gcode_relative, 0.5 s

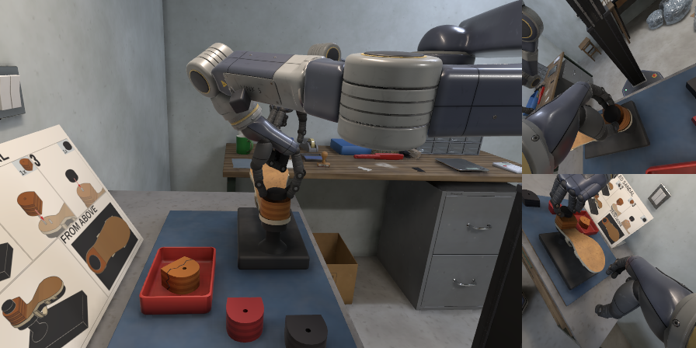R 406 -288 1079, 0 0 -100, 88 48 0, 66, tips 15 6 124, 24 87 125, 6 87 125, -10 40 66, -21 39 60. L 462 -28 1037, 0 0 -100, 99 16 0, 34, tips 15 -23 124, 24 -73 126, 7 -73 126, -10 -43 56, -22 -42 51. Base. Camera 538 547 1252, -8 -95 -31, -100 7 4

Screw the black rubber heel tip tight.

T1 G91 G1 X-0.1 Y0.5 Z0.2 A0.0 B0.0 C0.0 S66.0
T2 G91 G1 X-0.1 Y0.9 Z-0.4 A-0.3 B-0.1 C52.3 S42.2
T2 M100 (thumb) 0.0 3.2 0.2
T2 M100 (index) 0.2 -2.8 0.1
T2 M100 (middle) 0.3 -3.2 0.2
T2 M100 (ring) 0.2 1.3 3.2
T2 M100 (little) -0.4 1.5 3.6
